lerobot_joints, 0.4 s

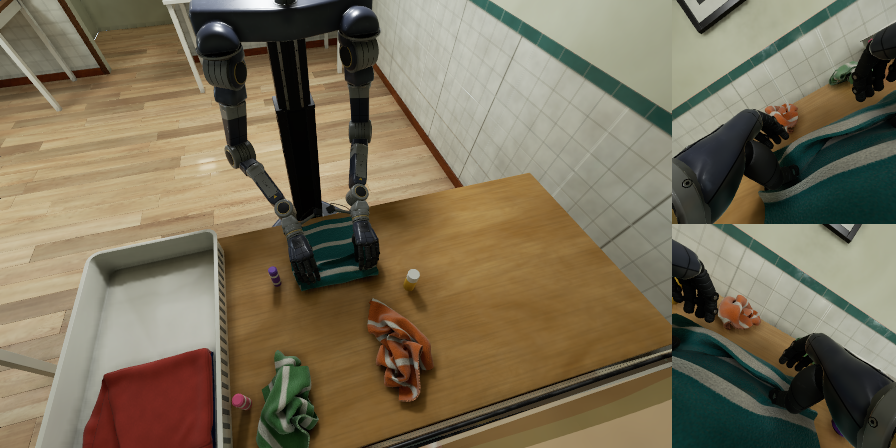R joints 35 9 -60 71 -67 -15 88, 581 -77 833, 56 17 -81, 82 0 57, 44, tips 15 17 125, 21 76 126, 4 78 126, -14 79 123, -29 77 110. L joints 20 6 -40 71 -64 -12 80, 581 80 836, 56 -17 -81, -82 -1 -57, 44, tips 16 -18 124, 21 -76 126, 3 -78 126, -14 -75 122, -28 -77 110. Torso joints 670. Base. Camera 1046 -119 1733, -58 15 -80, 26 97 -1
{"right_j1.pos": 34.5, "right_j2.pos": 9.3, "right_j3.pos": -60.2, "right_j4.pos": 70.6, "right_j5.pos": -66.9, "right_j6.pos": -14.7, "right_j7.pos": 88.0, "right_grip.pos": 46, "right_thumb_x.pos": 15.4, "right_thumb_y.pos": 17.4, "right_thumb_z.pos": 124.5, "right_index_x.pos": 20.9, "right_index_y.pos": 75.7, "right_index_z.pos": 125.9, "right_middle_x.pos": 3.9, "right_middle_y.pos": 77.7, "right_middle_z.pos": 125.7, "right_ring_x.pos": -13.8, "right_ring_y.pos": 79.4, "right_ring_z.pos": 123.1, "right_little_x.pos": -28.6, "right_little_y.pos": 77.2, "right_little_z.pos": 110.1, "left_j1.pos": 19.6, "left_j2.pos": 6.4, "left_j3.pos": -40.1, "left_j4.pos": 71.3, "left_j5.pos": -63.9, "left_j6.pos": -11.6, "left_j7.pos": 80.1, "left_grip.pos": 46, "left_thumb_x.pos": 15.6, "left_thumb_y.pos": -18.1, "left_thumb_z.pos": 124.3, "left_index_x.pos": 21.2, "left_index_y.pos": -76.4, "left_index_z.pos": 125.7, "left_middle_x.pos": 3.0, "left_middle_y.pos": -77.8, "left_middle_z.pos": 125.9, "left_ring_x.pos": -13.5, "left_ring_y.pos": -75.0, "left_ring_z.pos": 122.2, "left_little_x.pos": -28.4, "left_little_y.pos": -77.5, "left_little_z.pos": 110.2, "t1.pos": 669.6, "forward.pos": 0.0, "left.pos": 0.0, "turn_left.pos": 0.0}

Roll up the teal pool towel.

{"right_j1.pos": 36.8, "right_j2.pos": 13.3, "right_j3.pos": -65.6, "right_j4.pos": 73.5, "right_j5.pos": -35.6, "right_j6.pos": -21.0, "right_j7.pos": 63.0, "right_grip.pos": 58, "right_thumb_x.pos": 15.4, "right_thumb_y.pos": 10.0, "right_thumb_z.pos": 123.8, "right_index_x.pos": 20.6, "right_index_y.pos": 79.4, "right_index_z.pos": 125.3, "right_middle_x.pos": 4.4, "right_middle_y.pos": 81.2, "right_middle_z.pos": 125.2, "right_ring_x.pos": -13.2, "right_ring_y.pos": 79.9, "right_ring_z.pos": 122.3, "right_little_x.pos": -27.7, "right_little_y.pos": 82.9, "right_little_z.pos": 109.3, "left_j1.pos": 22.5, "left_j2.pos": 9.2, "left_j3.pos": -44.3, "left_j4.pos": 73.7, "left_j5.pos": -29.5, "left_j6.pos": -18.3, "left_j7.pos": 49.2, "left_grip.pos": 59, "left_thumb_x.pos": 14.3, "left_thumb_y.pos": -8.4, "left_thumb_z.pos": 124.0, "left_index_x.pos": 20.8, "left_index_y.pos": -80.1, "left_index_z.pos": 125.2, "left_middle_x.pos": 4.1, "left_middle_y.pos": -80.3, "left_middle_z.pos": 125.5, "left_ring_x.pos": -12.7, "left_ring_y.pos": -80.9, "left_ring_z.pos": 121.4, "left_little_x.pos": -27.8, "left_little_y.pos": -82.9, "left_little_z.pos": 109.5, "t1.pos": 670.3, "forward.pos": -0.2, "left.pos": 0.1, "turn_left.pos": 0.0}
